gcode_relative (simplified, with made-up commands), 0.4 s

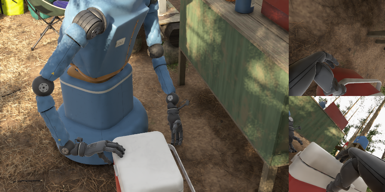R 404 -396 314, 66 33 -68, 61 29 74, 80, tips 17 -1 124, 28 96 125, 6 96 124, -17 95 121. L 536 -39 230, 37 -92 -12, -19 -20 96, 65, tips 17 -6 123, 27 -87 125, 6 -88 125, -16 -88 121. Camera 1216 -1414 1458, -45 71 -54, 85 53 -2

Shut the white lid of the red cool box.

T1 G91 G1 X-0.4 Y-0.2 Z-3.8 A0.0 B0.0 C0.0 S78.2
T2 G91 G1 X-0.2 Y0.4 Z-0.1 A-0.2 B0.2 C-0.2 S64.8
